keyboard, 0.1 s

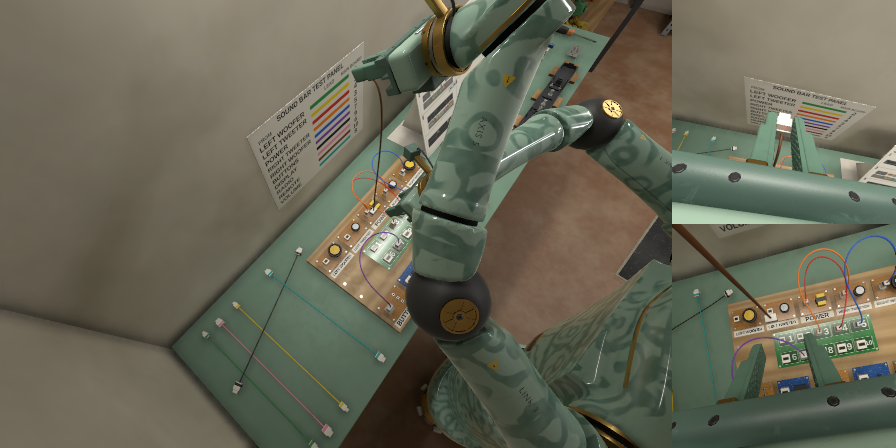R 105 599 381, -40 86 32, 63 0 78, 44. L 27 287 424, -66 54 53, 63 0 78, 17. Base. Camera 869, -6 87 49, 100 6 0

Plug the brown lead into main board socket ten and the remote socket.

R> a10 f13 w3 i1 j1 L> x17
